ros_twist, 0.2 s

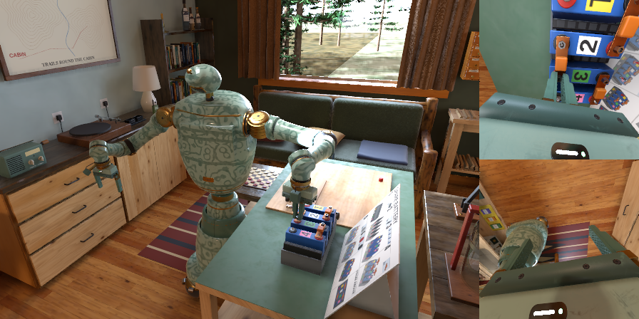R 376 -430 49, -9 -1 -100, 0 -100 1, 110. L 451 503 145, 0 0 -100, 24 97 0, 9. Base. Camera 1414 668 802, -85 -34 -41, -36 93 -2

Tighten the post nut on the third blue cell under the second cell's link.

right_twist: {linear: {x: 0.000, y: 0.000, z: 0.000}, angular: {x: 0.00, y: 0.00, z: 0.00}}
right_gripper: {position: 0.110}
left_twist: {linear: {x: 0.001, y: 0.001, z: 0.001}, angular: {x: 0.02, y: 0.01, z: -1.97}}
left_gripper: {position: 0.000}
cmd_vel: {linear: {x: 0.000, y: 0.000}, angular: {z: 0.00}}
